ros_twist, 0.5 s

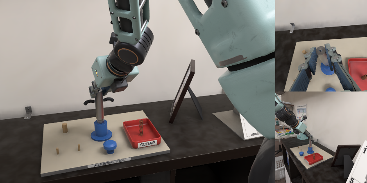R 633 124 170, 74 21 -64, 26 -96 -1, 23. Camera -97 190 466, 90 -22 -38, -25 -97 -1

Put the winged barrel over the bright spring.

twist: {linear: {x: 0.001, y: 0.000, z: -0.015}, angular: {x: 0.00, y: 0.00, z: 0.00}}
gripper: {position: 0.013}
